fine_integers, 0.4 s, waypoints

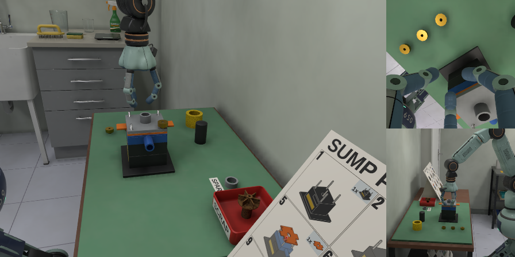R 391 135 152, 0 0 -100, 44 -90 0, 38, tips 0 -27 147, 23 13 146, -23 13 146. Base. Camera 331 -611 435, 26 86 -45, 96 -26 6
39147,13495,15228,-30617,-7034,-48,3772,0,-2710,14671,2324,1317,14648,-2322,1331,14647,0,0,0

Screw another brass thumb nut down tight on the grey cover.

37279,18809,9292,-25004,-18959,-120,3745,0,-2712,14666,2330,1330,14643,-2295,1318,14641,3,2,0
